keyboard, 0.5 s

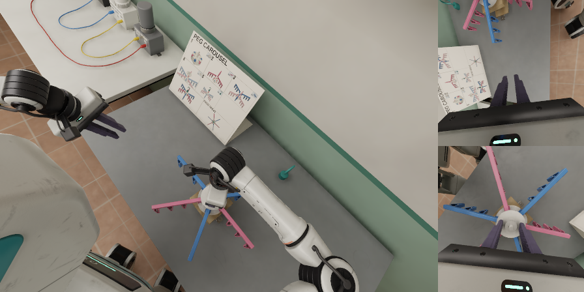R 82 678 194, 1 100 1, 23 -1 97, 46. L -228 582 354, 34 90 26, -67 43 -60, 19. Base. Camera 832, 13 86 49, 99 -14 0

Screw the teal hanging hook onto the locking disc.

R> a1 r26 s3
